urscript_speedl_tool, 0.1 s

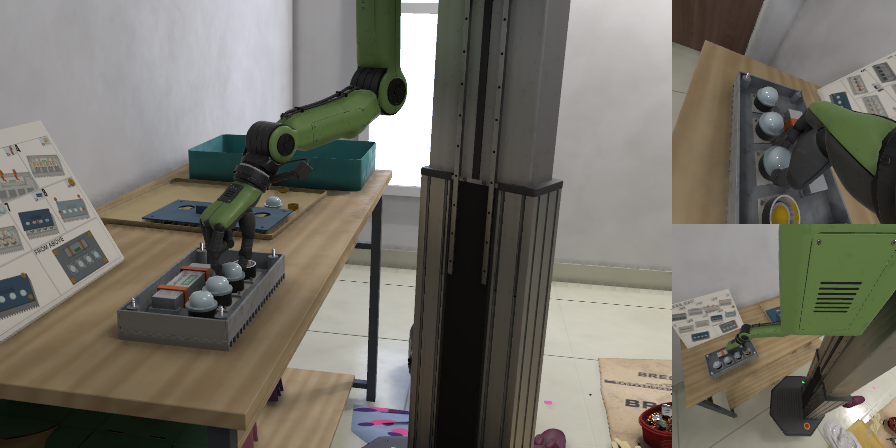R -168 402 1097, 0 100 0, -69 0 -73, 19, tips 13 23 124, 15 70 125, 6 45 63, -10 43 56. Base. Camera 461, 0 28 96, 100 -2 0

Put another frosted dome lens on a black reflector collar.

speedl(in_tool([0.000, 0.000, 0.000, 0.00, 0.00, 0.00]), a=5)
rq_move(244)
set_thumb([-0.012, -0.050, 0.010])
set_index([-0.006, 0.051, 0.015])
set_middle([0.000, 0.000, 0.000])
set_ring([0.000, 0.000, 0.000])
set_base([0.000, 0.000, 0.00])
